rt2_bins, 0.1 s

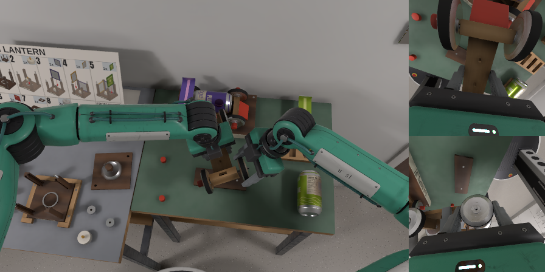R 439 -272 178, -10 49 -87, -99 -17 2, 64. L 503 -214 154, 3 -18 -98, 16 -97 18, 51. Camera 142 -183 1046, 42 0 -91, -9 -100 -4

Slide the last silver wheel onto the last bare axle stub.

0 128 129 128 128 128 128 128 128 128 128 128 128 128 159
